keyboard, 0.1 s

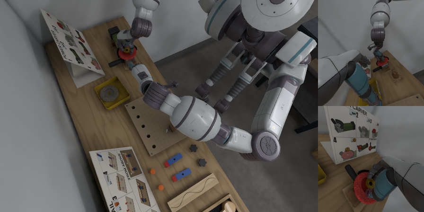R -188 892 759, -1 100 0, -82 -1 58, 31, tips 19 30 153, 35 82 154, 8 81 154. L -80 765 468, -17 94 31, 52 35 -78, 119, tips 21 14 151, 30 -130 153, 6 -130 154. Base. Camera 1868, 1 92 39, 100 -1 0

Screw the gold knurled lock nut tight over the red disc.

R> w1 e12 x15
